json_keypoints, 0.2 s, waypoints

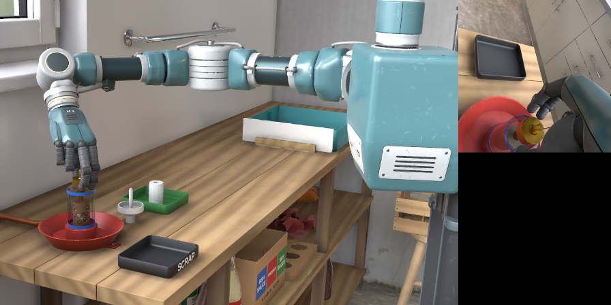R 603 -121 124, 0 -1 -100, -53 84 -1, 42, tips 16 18 124, 24 75 125, 6 75 125, -9 41 62, -21 39 56. Base. Camera 306 1106 502, 1 -97 -25, -100 -2 4
{"arm": {"points": [602.3, -119.6, 244.3, 619.2, -146.9, 124.6, 585.9, -94.4, 124.1], "thumb": [15.5, 18.0, 124.1], "index": [23.6, 75.3, 124.9], "middle": [5.9, 75.0, 125.0], "ring": [-9.5, 40.6, 62.1], "little": [-21.5, 38.8, 55.9]}, "base": [0.0, 0.0, 0.000]}

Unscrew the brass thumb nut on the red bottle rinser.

{"arm": {"points": [602.1, -121.7, 244.6, 608.1, -153.6, 125.0, 598.5, -92.0, 124.3], "thumb": [15.7, 17.3, 124.3], "index": [23.7, 75.1, 124.9], "middle": [6.0, 75.1, 125.0], "ring": [-9.5, 40.6, 63.7], "little": [-21.5, 39.8, 58.9]}}
